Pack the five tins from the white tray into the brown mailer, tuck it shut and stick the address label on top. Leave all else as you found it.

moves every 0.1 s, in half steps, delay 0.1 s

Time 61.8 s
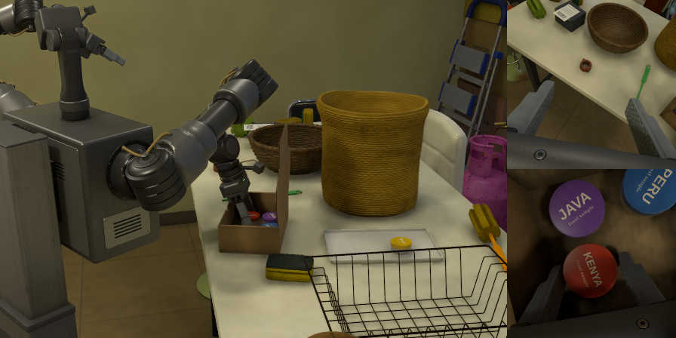C520 R489705692534594495485500401058e491602655 L393605762568560542553500415078e288585727

R502452499
R500428500
R500414497500498500500
R500406487503494500500
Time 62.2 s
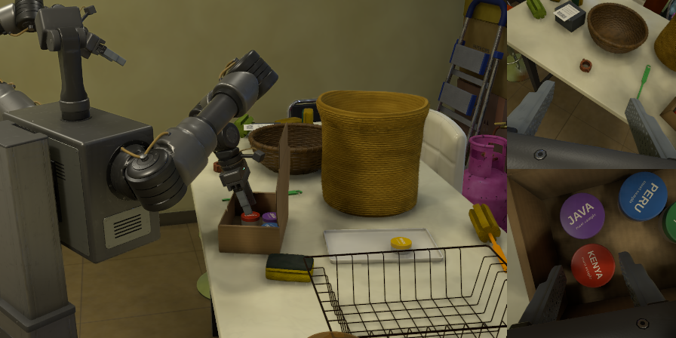C520 R489695692534594495485500401058e491596653 L393605762568560542553500415078e288585727

R499404476506488501500e507422442
R501408459508478501500e516418422
R502408446511472502510
R501406439511468502500
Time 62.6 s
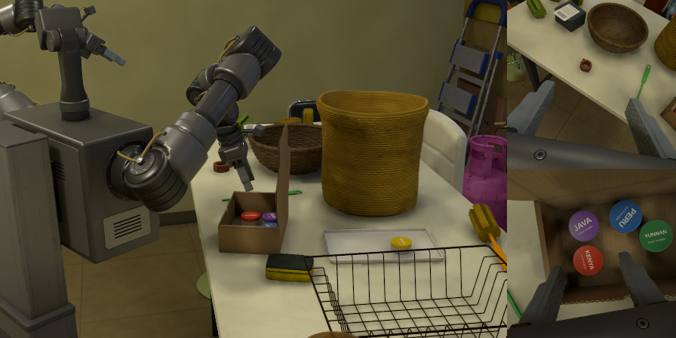C520 R489675686533594504497505400058e492580641 L393605763568560542553499415078e288585727

R501408439510470500500
R502406443508470501500
R502404446508472501500
R507404447507472500500e510454377
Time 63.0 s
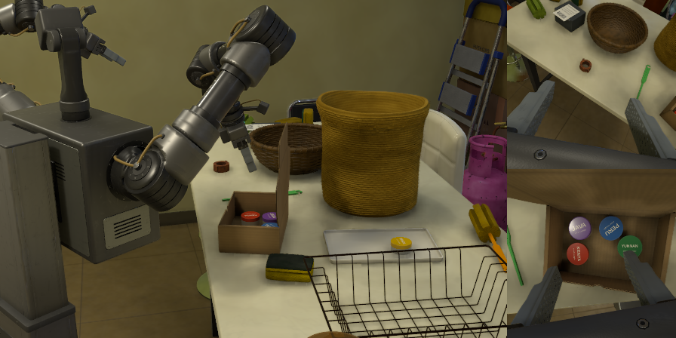C520 R489656674530594518518513403068e499566618 L393605762568560542553499415078e288585727

R515406444506474498500e506464375
R528410444504474499500e509480376
R542418443503476498500
R563440444500478497500
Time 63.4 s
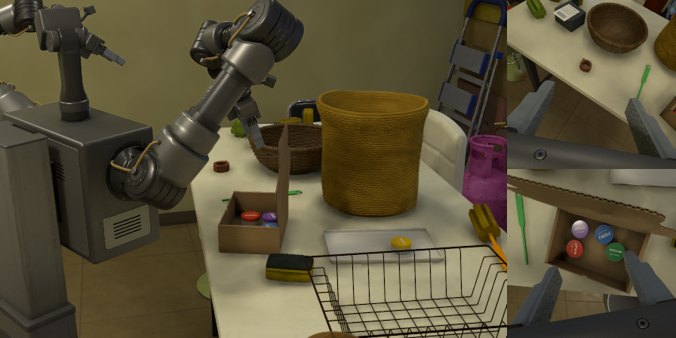C520 R495634661527592529539517409068e502559586 L393605762568560542553499415078e288585727

R583466450498482497500
R596498458496486498500
R602524466495490496500e538542454
R601546474495494496500e538544471
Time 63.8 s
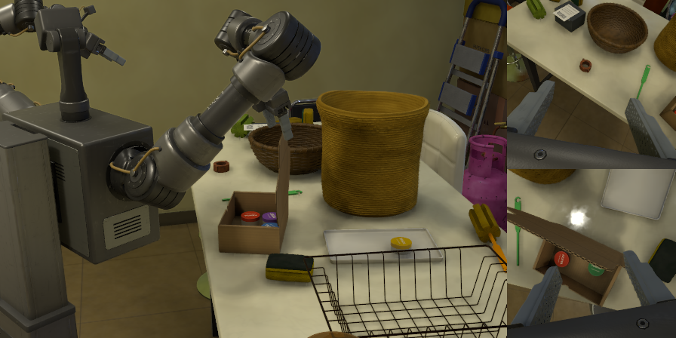C520 R510631653525592530548515414068e507564573 L393605762568560542553499415078e288585727

R598556481495496496500e538544484
R594560484495498496500
R592564486495498496500
R589568488495500496500
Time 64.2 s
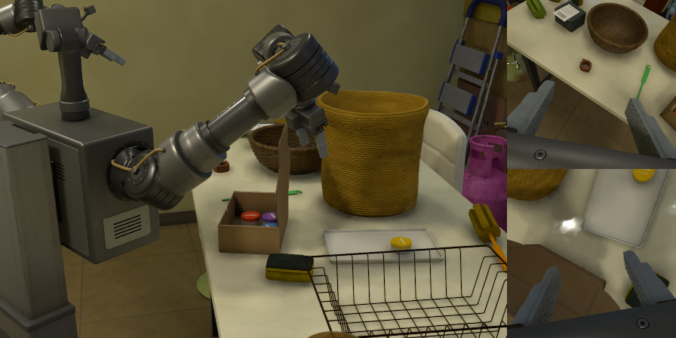C520 R533644648525593527551511415068e517576569 L393605762568560542553500415078e288585727

R587572489495500496500
R586574490495502496500
R582576493495502496500
R582578496496502498500
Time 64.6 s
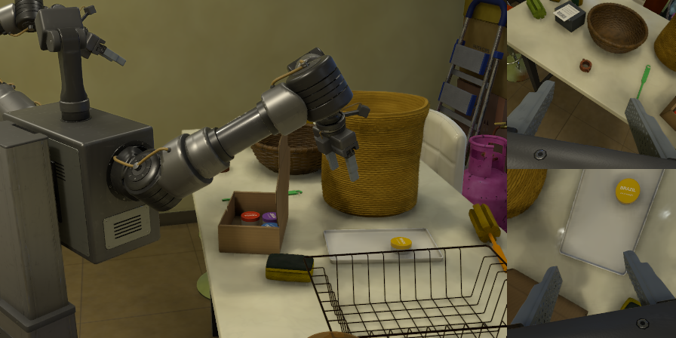C520 R551659646527594523551506414068e524586571 L393605762568560542553500415078e288585727

R582578496496502498500
R582578496496502498500e529556521
R582578496495502496500e528562524
R579578495496502498500e528568527
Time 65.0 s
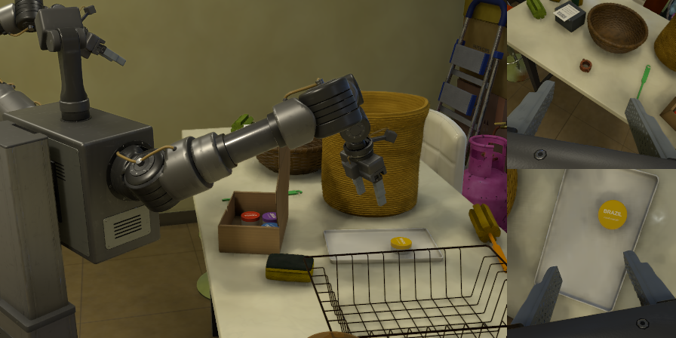C520 R566674645527594520550504414068e528594574 L393605762568560542553500415078e288585727

R575574496496502498500
R560558497
R543540500498500497500
R521518501
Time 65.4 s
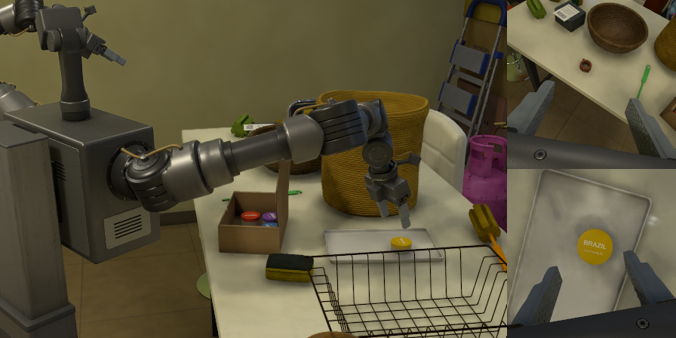C520 R581688644528594517549500413068e533607580 L393605762568560542553500415078e288585727

hold
R500500503
hold
hold
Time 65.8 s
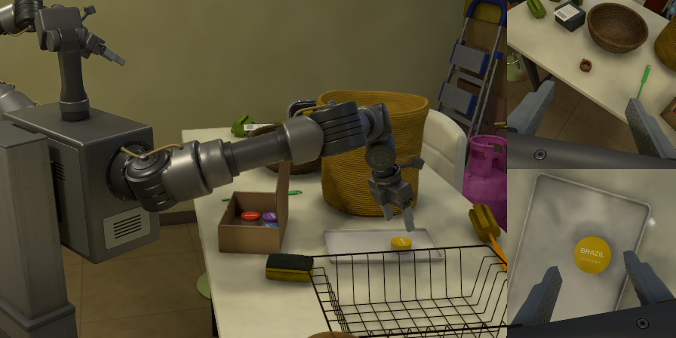C520 R581689644529594516549500413068e533608581 L393605762568560542553500415078e288585727

hold
R501514502
R504530502
R508546504
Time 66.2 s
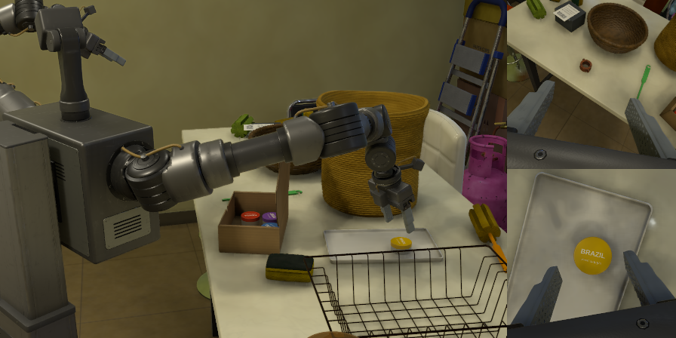C520 R582691644529594516549500413068e533608581 L393605762568560542553500415078e288585727

R509550506
R506548505
R504536502
R502528503
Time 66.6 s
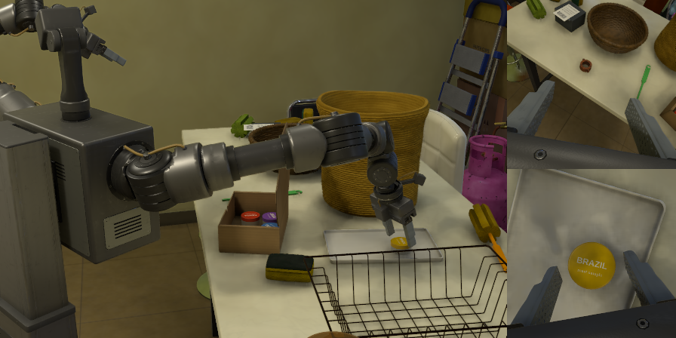C520 R583701645529594516549500413068e534614583 L393605762568560542553500415078e288585727

R501524502
R501514502
R502506499
hold
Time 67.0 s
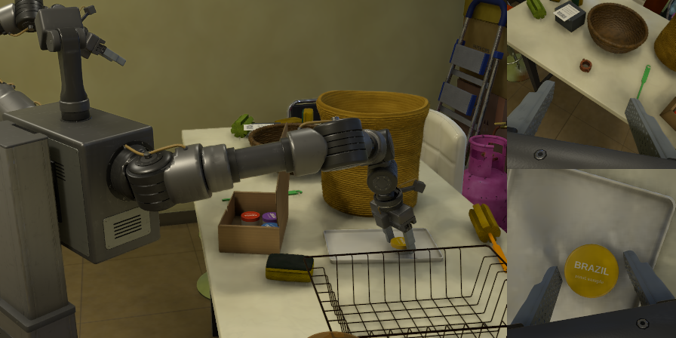C520 R584705646529594516549500413068e535617584 L393605762568560542553500415078e288585727

R499500498500500500475
hold
hold
hold
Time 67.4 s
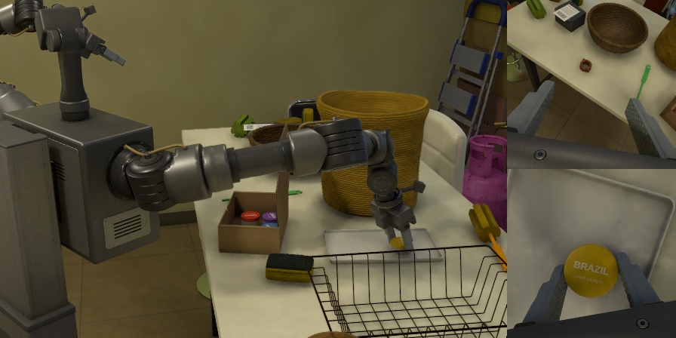C520 R584705645529594516550500413052e535617584 L393605762568560542553500415078e288585727

hold
hold
R500478500
R498454501
R494432505503502500500
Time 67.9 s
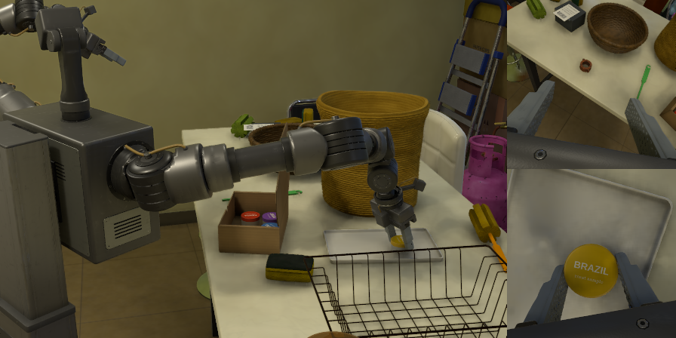C520 R584701646529594516550500413052e535615584 L393605762568560542553500415078e288585727

R486422508504504502500e490454490
R472412516510504503500e488450484
R458406524514506505500
R449404529516508505500
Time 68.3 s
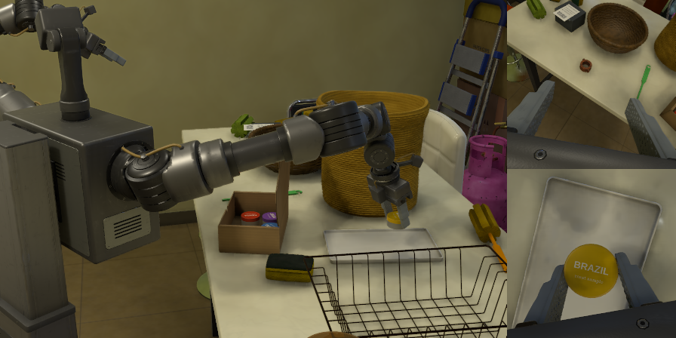C520 R578683649528593522547506412052e532605580 L393605762568560542553499415078e288585727

R446402531518508507500
R444404532519508506500
R443406533519508506500
R439410531518510507500e484460485
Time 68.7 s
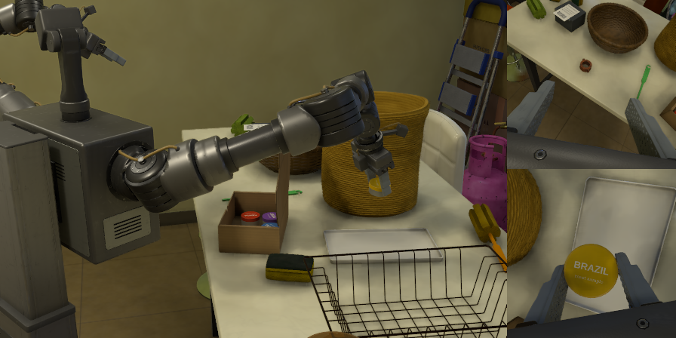C520 R567663655527591532541520411052e530598575 L393605762568560542553500415078e288585727

R432412529516510508500e482458489
R426414528516510508500e481460492
R422420526514510509500
R419422526513510508500
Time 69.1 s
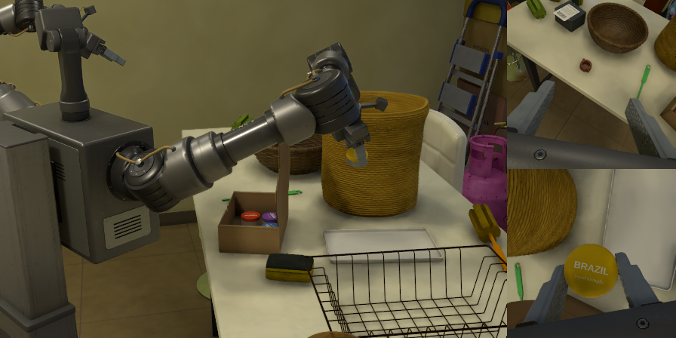C520 R554648660525588540533531411052e527591573 L393605762568560542553500415078e288585727

R415428524512512509500e472448499
R410434523512514509500e467442503
R403442521510514510500e468448507
R398452517507514510500e471456515
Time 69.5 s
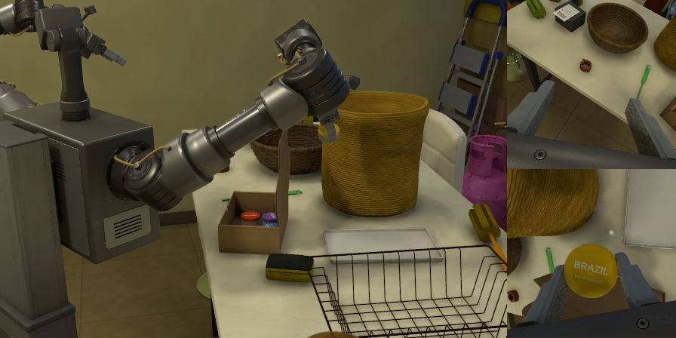C520 R533632666524586546522541411052e520579573 L393605762568560542553500415078e288585727

R395462517504514509500e460444520
R394480515500518510500e455442529
R390496513497520510500e457448543
R390518513492520509500e460458560
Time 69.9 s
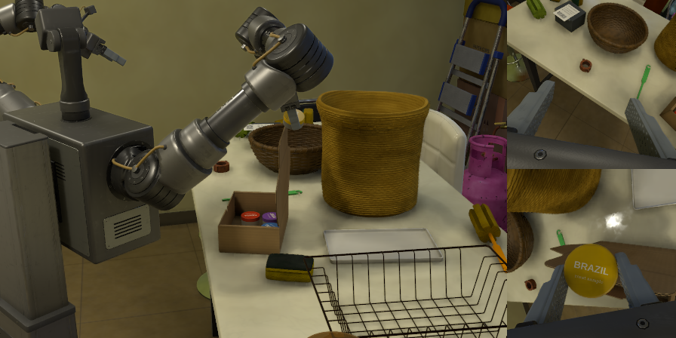C520 R514627668524587544510543410052e513570577 L393605762568560542553500415078e288585727

R397536513489522508500e461462575
R411560512483524508500
R423576511479524506500
R438590511477522503500e449486609
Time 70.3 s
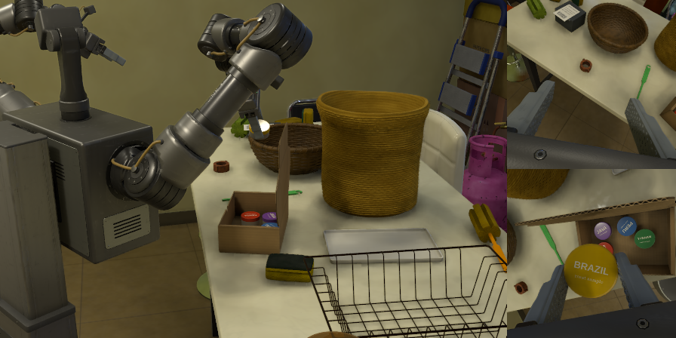C520 R494636670526591532493534406052e505563592 L393605762568560542553500415078e288585727

R453600511476522501500e450496613
R470604510474520499500e464520618
R483608510473518498500e476544621
R494608512473518498500e479558614
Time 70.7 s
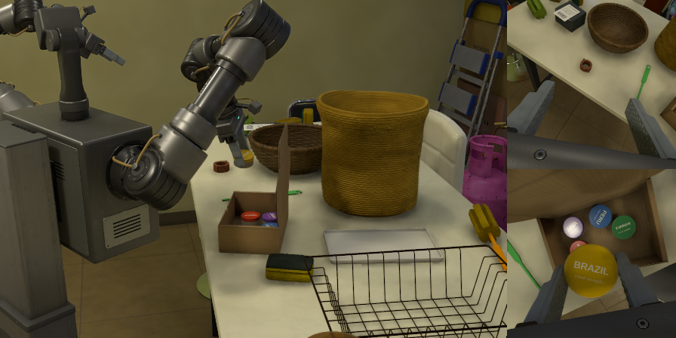C520 R485657673529595510479517404052e496563616 L393605762568560542553500415078e288585727

R497602512475516497500
R497582510480514497500
R496556505486510498500
R498528501
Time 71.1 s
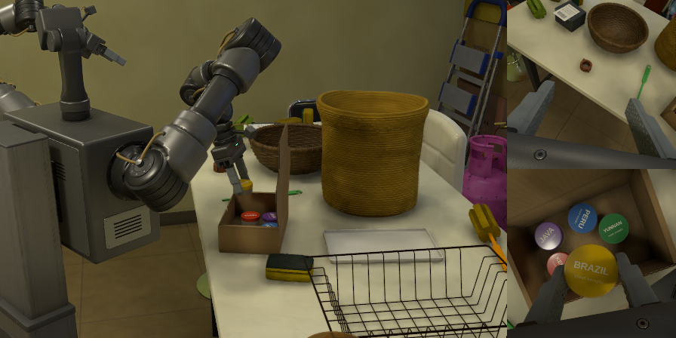C520 R484676675531595491468502405052e492575637 L393605763568560542553499415078e288585727

hold
hold
hold
hold
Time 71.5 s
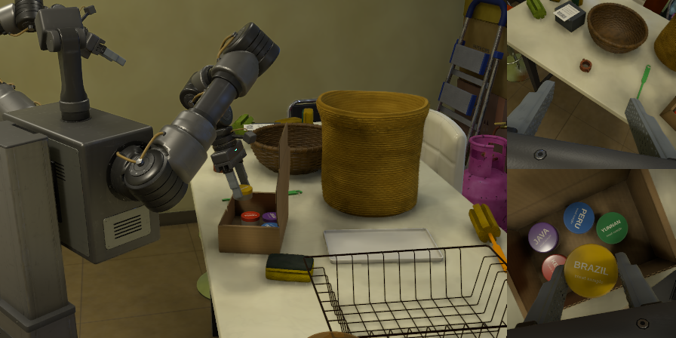C520 R484678675531594489467500406052e491578640 L393605762568560542553500415078e288585727

R500522500
R500546500
R502570499
R500580500
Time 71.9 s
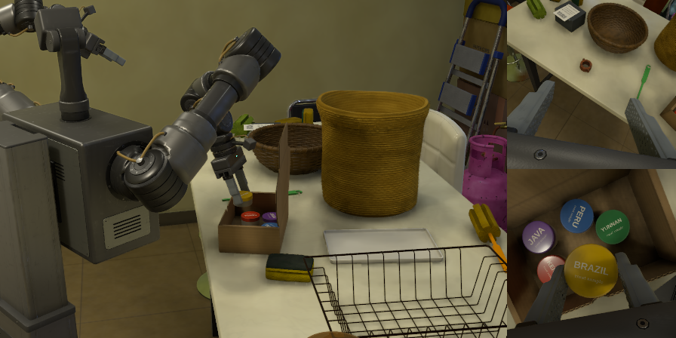C520 R484684675532594489467500406052e492581642 L393605762568560542553500415078e288585727

R500582500e507558535
R500574500e503552530
R500560500e503544523
R499544498
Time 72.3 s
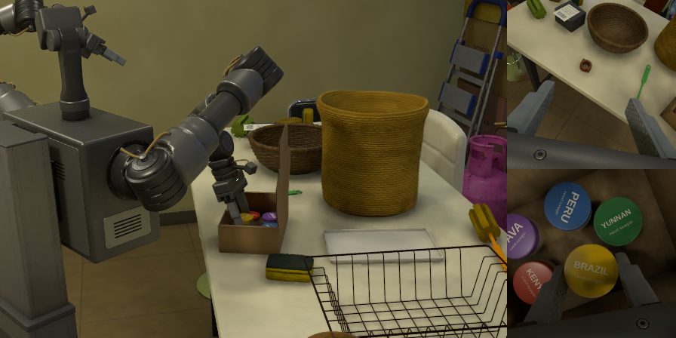C520 R484702675531594489467500406052e494595650 L393605762568560542553499415078e288585727

R500524500
R500510500500500500510
R500502500500500500507
hold
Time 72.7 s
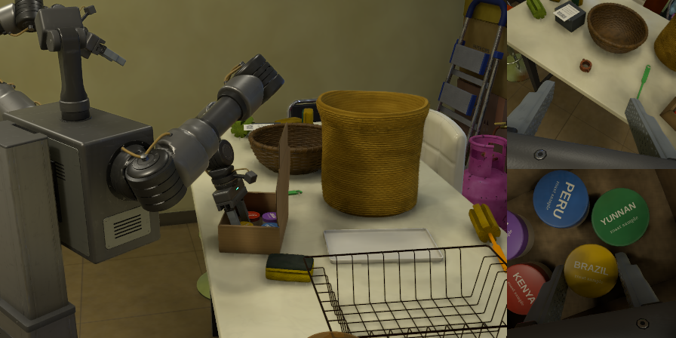C520 R484705675531594489467500406052e494598651 L393605762568560542553500415078e288585727

hold
hold
hold
hold
hold
